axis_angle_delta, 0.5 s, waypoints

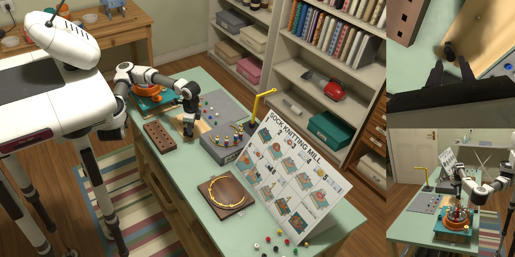R 592 -12 55, -1 0 -100, 68 74 -1, 35. Base. Camera 66 -939 1083, 36 62 -69, 86 -50 0

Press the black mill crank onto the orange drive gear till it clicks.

position: 0.0 0.0 -3.2
base: 0.0 0.0 0.0
